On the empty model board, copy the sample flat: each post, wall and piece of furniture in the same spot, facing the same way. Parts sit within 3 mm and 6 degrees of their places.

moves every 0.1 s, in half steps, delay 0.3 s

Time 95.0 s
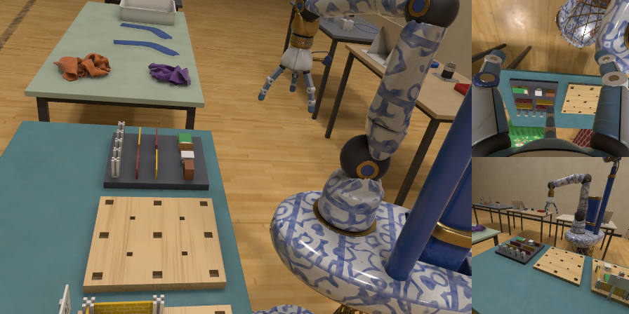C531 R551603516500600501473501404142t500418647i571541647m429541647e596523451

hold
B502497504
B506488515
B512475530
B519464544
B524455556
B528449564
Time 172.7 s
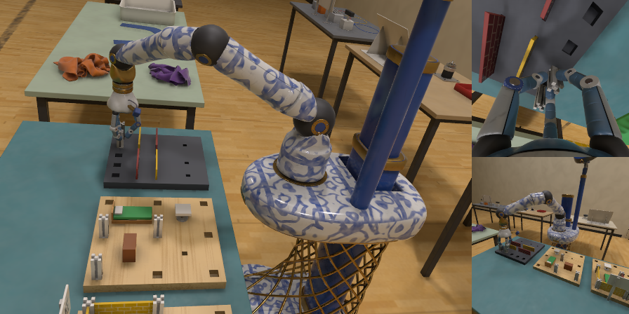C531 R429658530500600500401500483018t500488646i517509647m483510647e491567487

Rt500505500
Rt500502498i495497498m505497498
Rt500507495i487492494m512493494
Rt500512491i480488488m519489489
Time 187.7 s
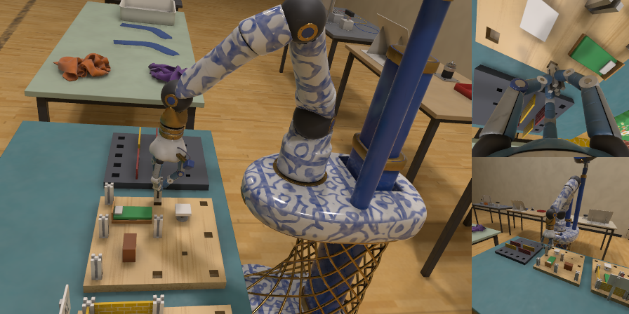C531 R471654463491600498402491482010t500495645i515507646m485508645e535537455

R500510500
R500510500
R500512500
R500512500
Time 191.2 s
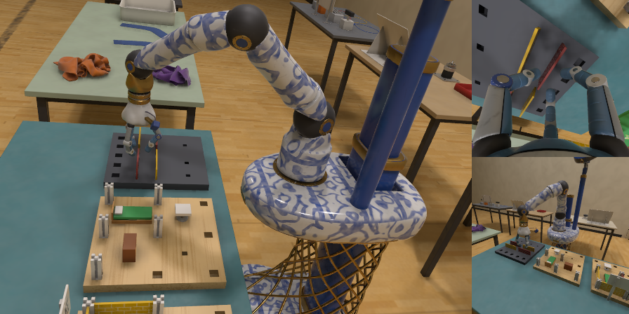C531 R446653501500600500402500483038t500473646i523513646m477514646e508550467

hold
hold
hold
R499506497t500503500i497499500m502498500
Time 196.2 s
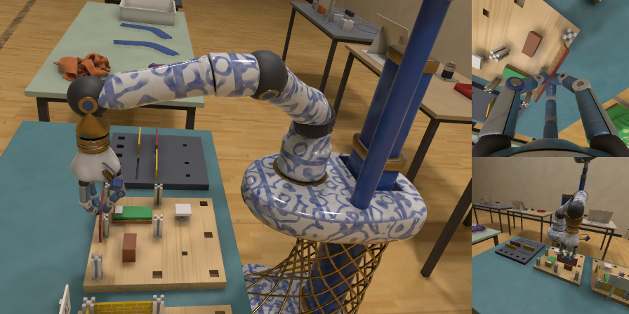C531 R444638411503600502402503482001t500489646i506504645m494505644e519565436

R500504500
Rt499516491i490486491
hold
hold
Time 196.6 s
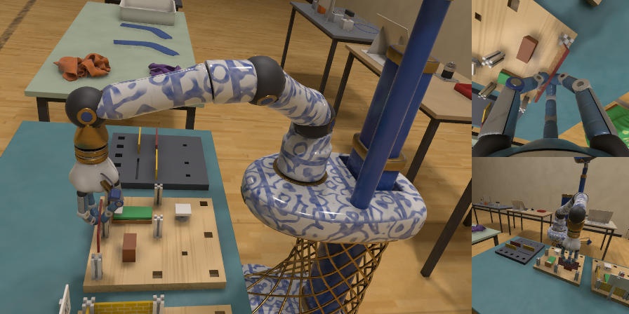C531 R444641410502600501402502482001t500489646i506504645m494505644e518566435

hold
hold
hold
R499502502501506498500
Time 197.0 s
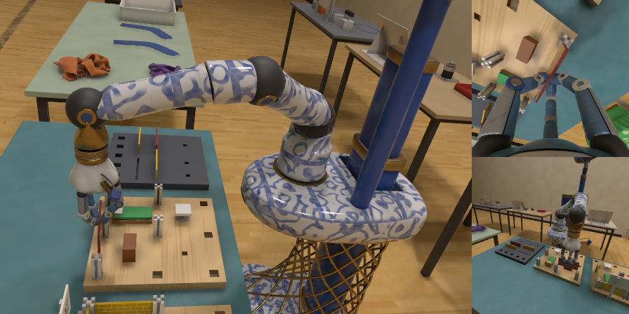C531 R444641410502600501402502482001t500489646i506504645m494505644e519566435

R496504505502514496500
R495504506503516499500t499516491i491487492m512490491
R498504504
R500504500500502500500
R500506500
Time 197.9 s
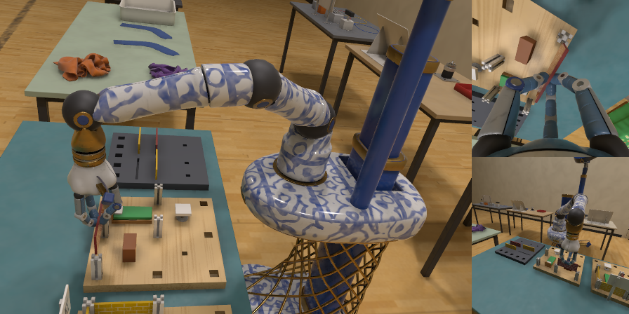C531 R444644411504600502401504491001t500489646i506504645m494505644e517568435

R500508500t499516491i492487493m512489490
Rt499516491
Rt499516491
R500500500t499516491
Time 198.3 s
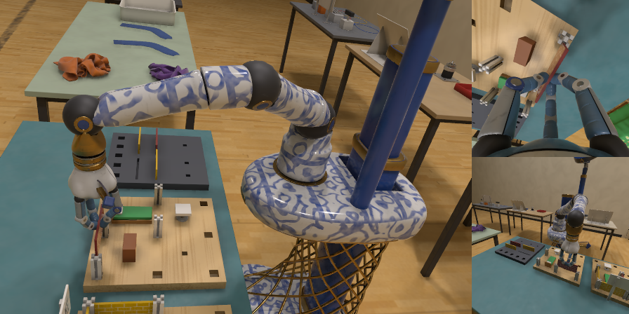C531 R444645411504600502401504490001t500489646i506504645m495505644e517568435

Rt499516491i492488493
Rt499516491
Rt499516491
R500504500t499516491
R500510500t499516490
R500520500t499516490
R502528501t499517491m512488490
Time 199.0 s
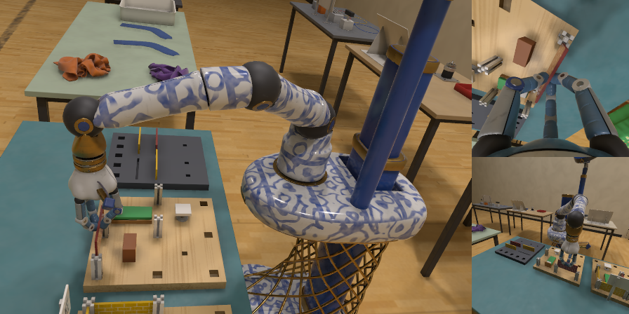C531 R444646411504600502401504490001t500489646i506504646m495505644e517569435

R502532501t499517491i493488494
R500532500t499517491
R499530502t499517491
R499524502t499517491
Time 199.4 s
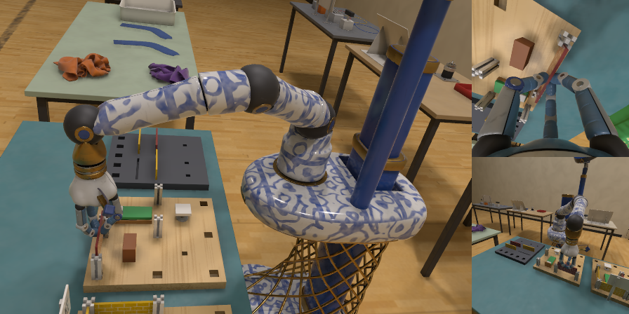C531 R444651411504600502401504490001t500488646i506503646m495504644e516570434

R502514501t499517490i493489494m511488490
R502508501
hold
hold
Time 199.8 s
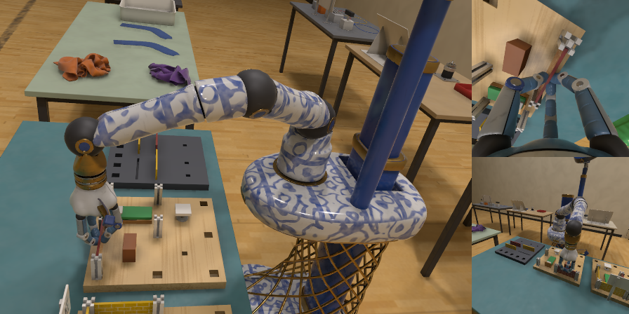C531 R444657411504600502401504490001t500488646i506503646m495504644e516573433

Rt499513493i494493496m509491493
R500500500t500505498i498497499m503497498
Rt500499500i501500500m499500500
Rt500499500i501500500m499501500
Rt500498500i502501500m498501500
Rt500498499i502501499
R500498500t500495499i507504499m494503500
R500492500t500490500i513507500m488506502
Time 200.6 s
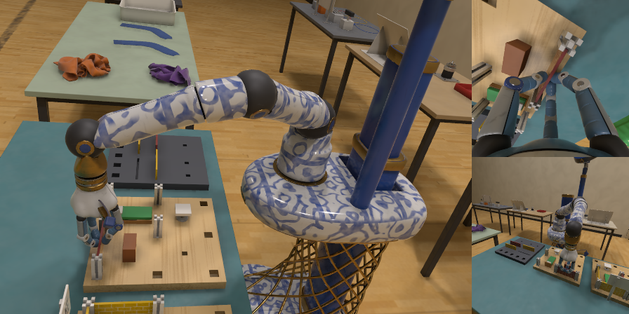C531 R444657411504600502401504490006t500486647i508504647m493506644e516573433

R500482500t500490500i513507501m487506502e505498498
R501470507i509505501m490505502
R500460518
R502460547500498500500
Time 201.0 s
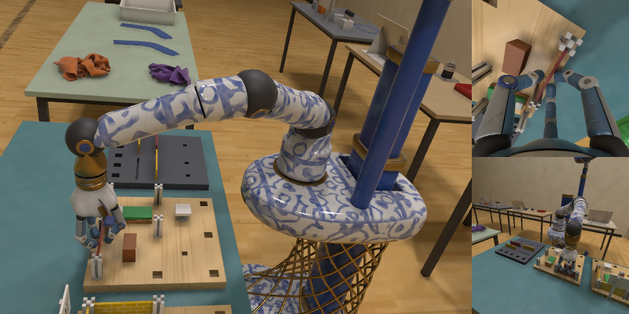C531 R444656411504600502401504490027t500476647i518510646m484510646e516572433

R504468577499498502500m498501500
R507480598
R508490610m499500500e511456529
R508496614502498501500e506462529
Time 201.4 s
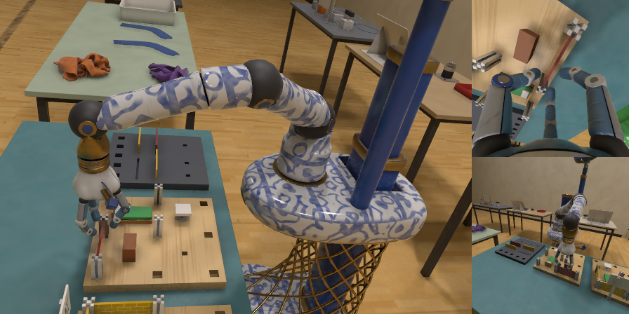C531 R444648420503600501401503489035t500474646i522512647m478513646e519564436

R510498615e502464534
R510498615e496468538
R508498614500498500500e493472539
R508496614
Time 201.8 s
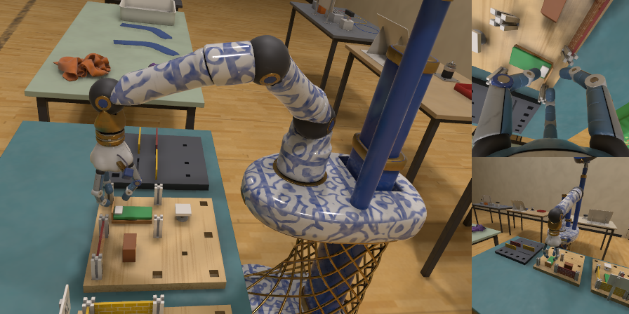C531 R446647444502600501401502488036t500474646i523512647m478513646e520555443

R510498615502498501500
R508498614502498501500
R508498614
R508498614500498500500e481490544
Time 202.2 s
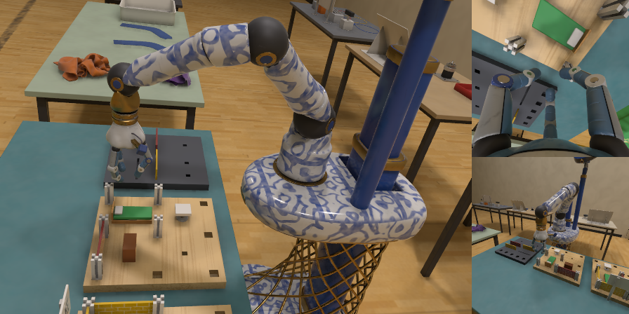C531 R448647468501600500401501487036t500474646i523512647m477513646e518549453

R508498614e480494543
R508498614e478496547
R508500614502498501500e478498552
R508500614501498503500e477500553
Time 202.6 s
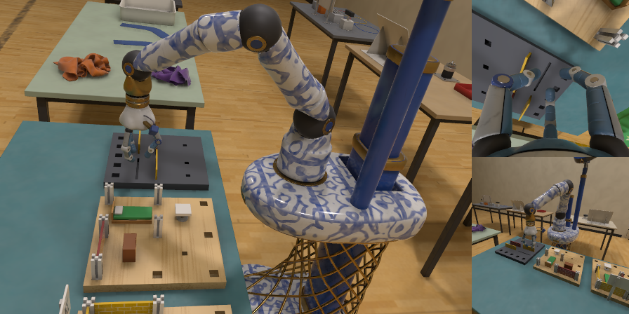C531 R450647492501600500401501485036t500474646i523512647m477513646e514547463

R508498614e476504555
R509502612499498502500e474508556
R508508610
R508518592
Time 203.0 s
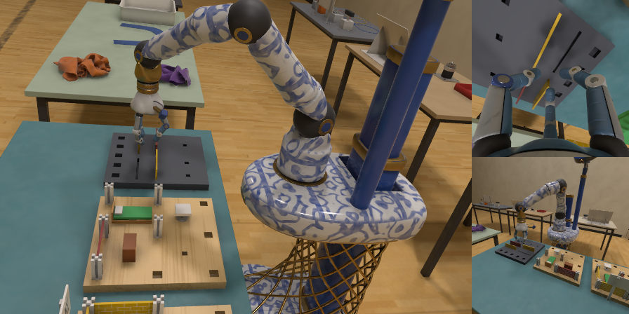C531 R451647516500600500401500484036t500474646i523512647m477513646e509547474

R507528570
R503532541502498501500
R501530516
R501522503
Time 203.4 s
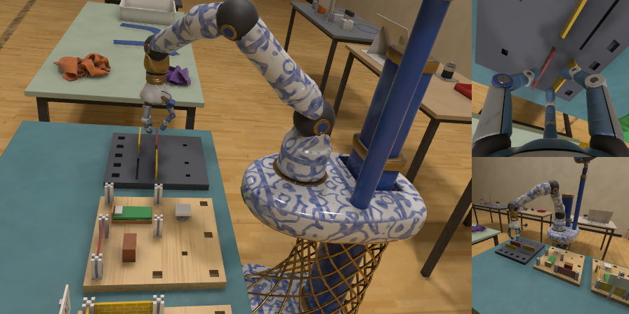C531 R453650536500600500401500483036t500474646i523512647m477513646e504550485

R502512501
R500504500
R500500500499500502500
hold
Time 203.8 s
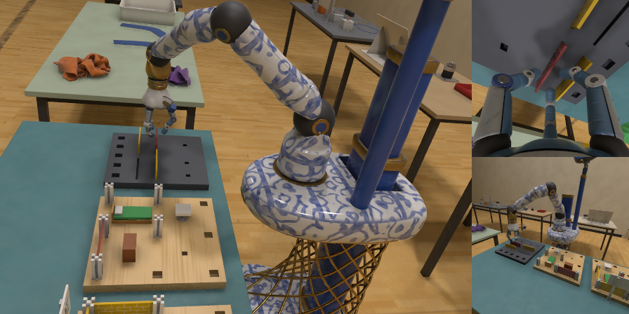C531 R453655538500600500402500483036t500474646i523512647m477513646e502552487

R500500500
Ri499500500
R500504500t500504500i496498500m504498500
R502508501
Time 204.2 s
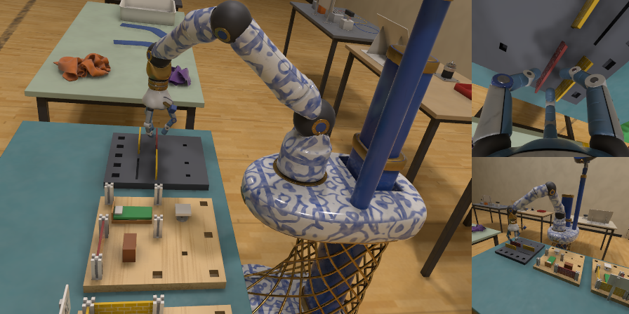C531 R453655538499600500402499483036t500474646i523512647m477513646e502552487

R503514499t500504500i496498500m504498500
R501518498t500504500i495498500m504498500
R500518500t500504500i496498500m504498500
R500514500t500504500i496497500m504498500
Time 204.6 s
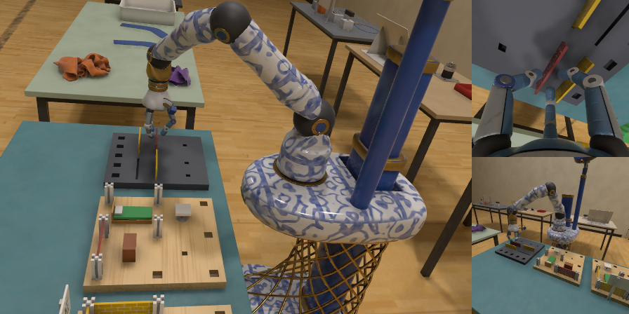C531 R453657538499600500402499482028t500478646i519511647m481511646e501553488

R500510500t500504500i496497500m504498500
R500506500t500504500i495497500m504498500
Rt500504500i495498500m504497500
Rt500504500i495497500m504497500
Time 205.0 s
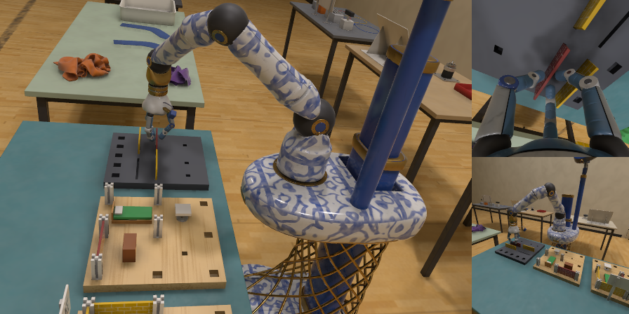C531 R453660538499600500402499483018t500482646i514508647m485509646e500554488

Rt500504500i495497500m504497500
Rt500504500i495497499m504498500
Rt500499500i500500499m505497500
Rm505497500
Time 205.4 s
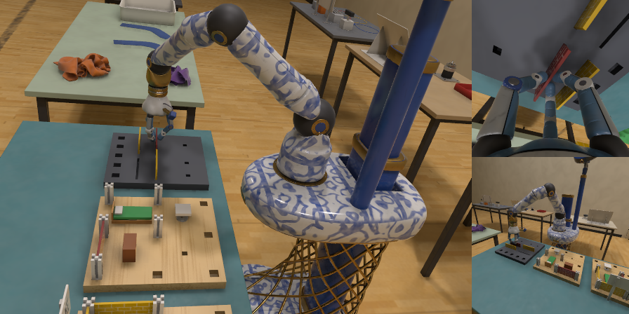C531 R453661538499600500402499483008t500487647i509506647m489506647e500554488

Rm505496499
Rt500507498i493495497m506496496
Rt500514494i485491492m511493491
Rt500518491i480488487m516490487
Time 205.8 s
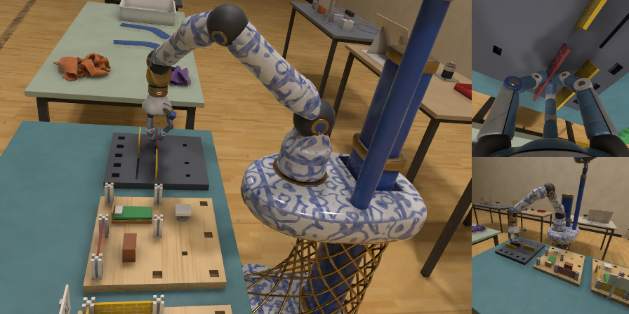C531 R453660538499600500402499483006t500485647i509505646m494504648e500554488

hold
R500496500m517490487
R500488500
R500478500500498500500
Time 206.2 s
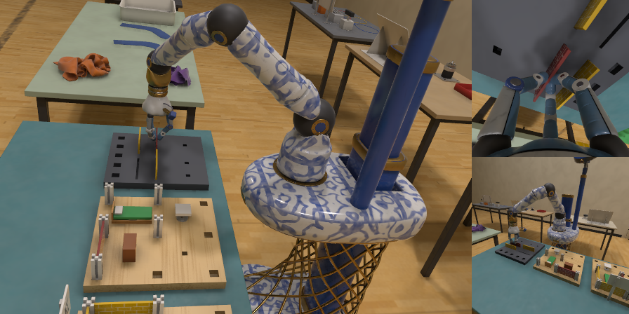C531 R453661538499600500402499483001t500488646i505504646m494504646e500554488

R501466498500492500500e511488492
R500454491500482500500
R499446479501472498500
R500450458501466498500
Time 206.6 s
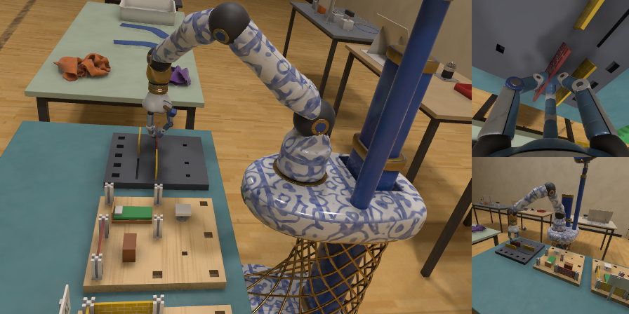C531 R453657538499600500402499481001t500488646i505504646m495504646e501553488

R503458433501464498500
R504470411501464498500
R504480398501464498500
R504486392501464498500e537480453
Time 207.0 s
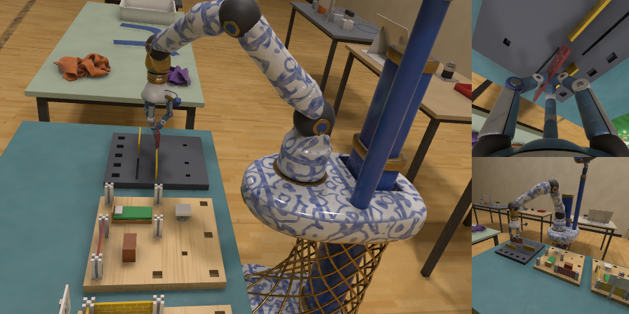C531 R453647531499600500408499462001t500488646i505504646m495504646e506547485

R505486390501464498500
R503486389501466498500
R505488390501466498500
R505488390501464498500
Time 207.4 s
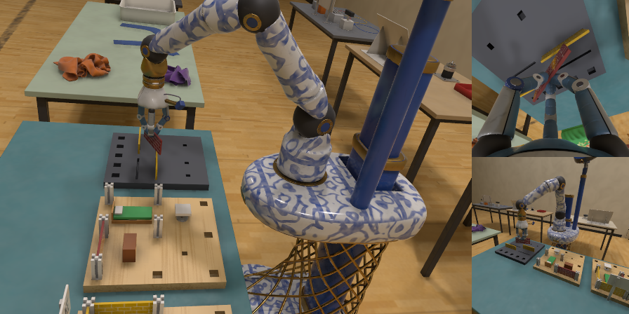C531 R454643507500600502423501436001t500488646i505504646m495504646e517540474

R505488390501464498500
R503486391500464500500e526496468
R503486391500464500500e522500466
R505488390500464500500e519502469
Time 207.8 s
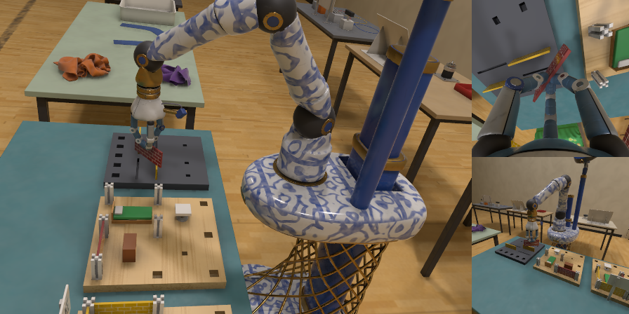C531 R456640484500600503442503419001t500488646i505504646m495504646e524538468

R505490390501466498500e515504472
R505488390501466498500e512508470
R504488392500464500500e510510469
R505492394500464500500e506512468
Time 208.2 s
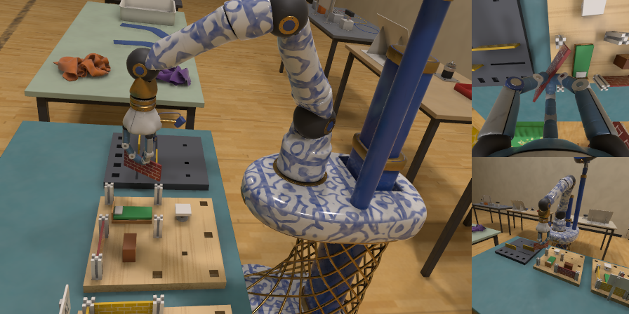C531 R456637461499600504465504407001t500488646i505504646m495504646e528538461

R504498396500464500500e502516468
R504508411500464500500e497518472
R503518433499464502500e495518478
R503524461497470501500e493512486
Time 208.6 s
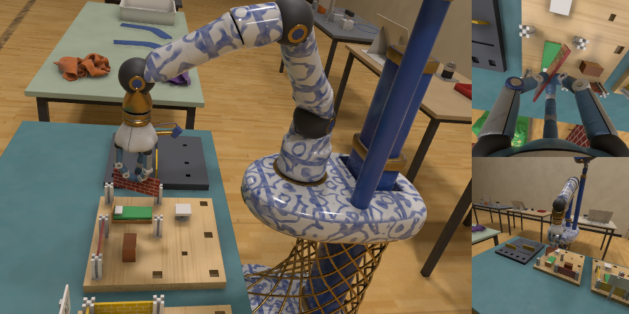C531 R457636438498600505490505401001t500488646i505504646m495504646e530541454

R500526485498480499500
R499518497500488500500
R500510500
R502504501
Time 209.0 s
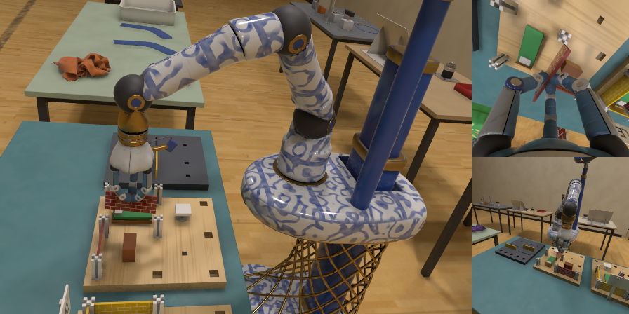C531 R458640428497600505511505401001t500488646i505504646m495504646e528544450

R500502500
R500502500
hold
hold
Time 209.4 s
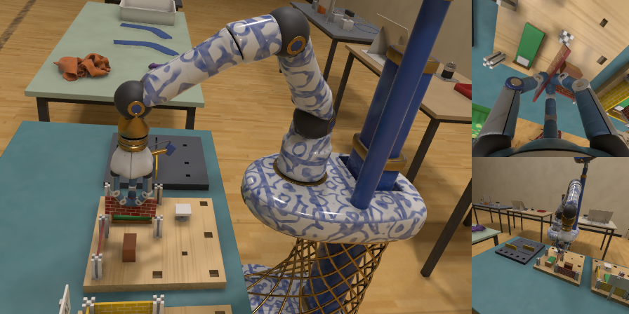C531 R458642428497600505514505401001t500488646i505504646m495504646e528544450

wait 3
R499500502499494497500
R500500500498492495500
R500502500500494496500
hold
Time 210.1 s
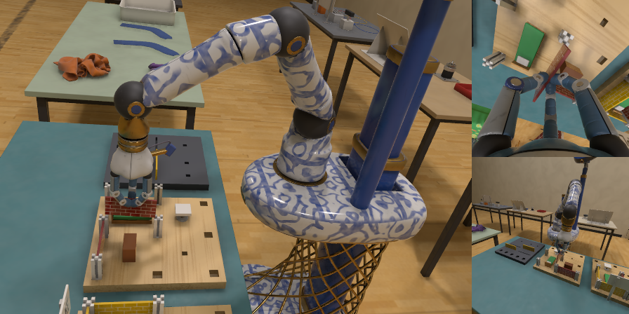C531 R458642428497600505514505401001t500488646i505504646m495504646e528544450

R500506500
R499508502
R500510500
R500508500
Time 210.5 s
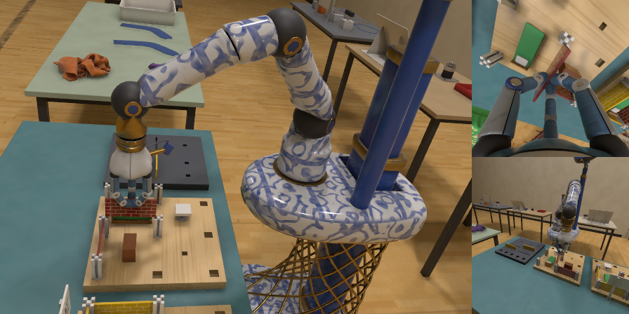C531 R458642428499600504518505402001t500488646i505504646m495504646e526545450

R502508501
R502508501
R500506500
hold
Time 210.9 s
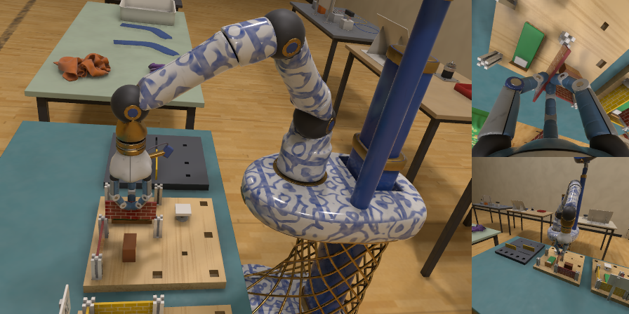C531 R458644428499600504518505402001t500488646i505504646m495504646e526546450

hold
R500500500
hold
hold
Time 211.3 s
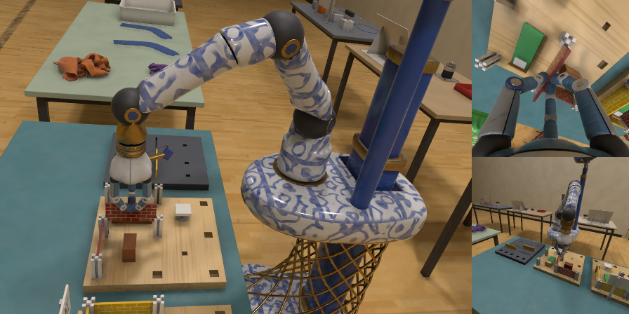C531 R458646428499600504518504402001t500488646i505504646m495504646e526546449

R500508500
R502516501
R502526501
R500532500
R500534500
R500532500
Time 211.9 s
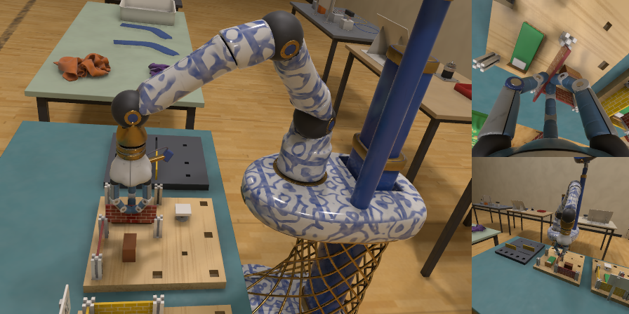C531 R458648428499600504518504402001t500488646i505504646m495504646e525547449

R502526501
R500518500
R499510502
R499506502
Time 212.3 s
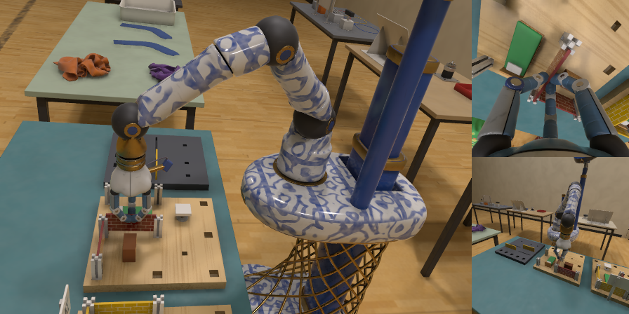C531 R458655428499600504518505402001t500488646i505504646m495504646e523550447

hold
hold
Rt500512494i487492491m513492491
R500498500t500504498i495497497m505497497
